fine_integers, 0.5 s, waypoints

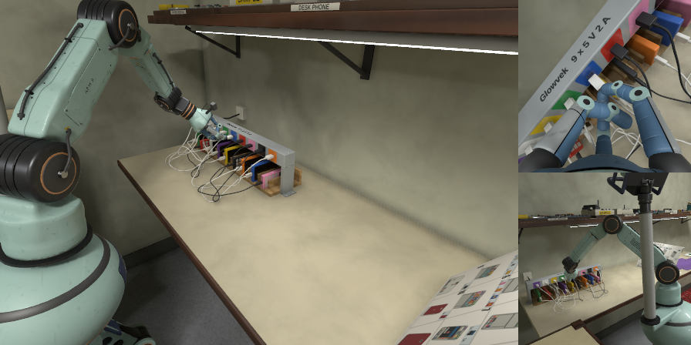R 564 270 131, 67 -33 -66, -74 -22 -64, 10, tips 0 29 103, 6 -1 142, -5 0 142. Base. Camera 7 -655 536, 55 70 -46, 79 -62 1
56370,27009,13100,-19813,17945,-11577,1037,0,2881,10266,563,-66,14155,-508,14,14165,0,0,0

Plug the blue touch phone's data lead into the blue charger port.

57498,26886,13024,-19774,17938,-11591,2238,0,2958,10252,-1206,-754,12854,1291,-781,12946,-6,-1,1
